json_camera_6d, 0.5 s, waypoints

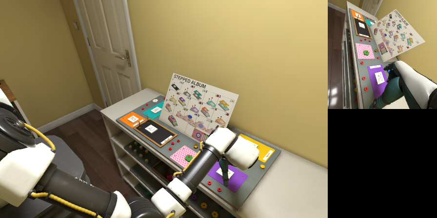R 217 226 739, 8 83 56, 2 -56 83, 72, tips 15 -12 123, 15 106 124, 6 44 74, -10 40 66, -21 39 60. Base. Camera 1558, -8 -83 -56
{"arm": {"position": [0.217, 0.226, 0.739], "rotation": [-0.996, 0.061, 0.061, 0.017, -0.559, 0.829], "gripper": 0.072, "thumb": [0.015, -0.012, 0.123], "index": [0.015, 0.106, 0.124], "middle": [0.006, 0.044, 0.074], "ring": [-0.010, 0.040, 0.066], "little": [-0.021, 0.039, 0.060]}, "base": [0.000, 0.000, 0.000]}

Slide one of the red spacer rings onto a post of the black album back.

{"arm": {"position": [0.218, 0.244, 0.751], "rotation": [-0.996, 0.057, 0.061, 0.019, -0.559, 0.829], "gripper": 0.055, "thumb": [0.015, 0.000, 0.124], "index": [0.015, 0.093, 0.125], "middle": [0.006, 0.043, 0.075], "ring": [-0.009, 0.040, 0.066], "little": [-0.022, 0.039, 0.060]}, "base": [0.000, 0.000, 0.000]}
